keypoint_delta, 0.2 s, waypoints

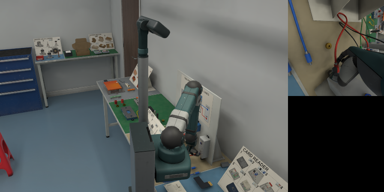R 367 1153 1394, 64 77 -3, -47 42 78, 3, tips 18 34 106, 19 58 108, 6 45 63. Base. Camera 2063, 0 44 90, 100 0 0

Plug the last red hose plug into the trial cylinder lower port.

R502501500499500505502496498t501505499i500492495m500500500 B500500500
